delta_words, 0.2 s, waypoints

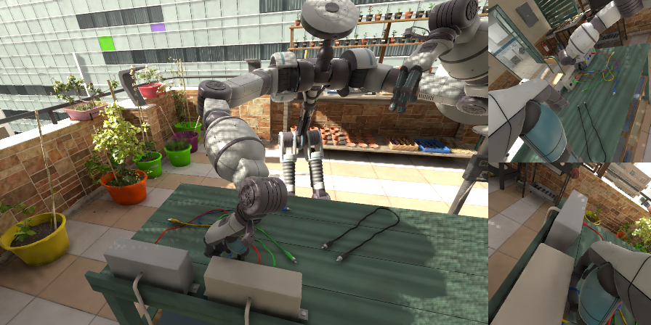R -64 525 404, 10 99 -7, -92 12 37, 0, tips 23 45 132, 28 70 135, 9 55 79. L 489 175 692, 1 100 0, 77 -1 64, 119, tips 22 14 152, 30 -130 154, 6 -130 154. Base. Camera 568, -2 47 88, 100 4 0

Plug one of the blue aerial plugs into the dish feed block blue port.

R near 13 tipaway 0t507522488i504478485m500500500 L down 1 near 2 tipaway 0 B500500500
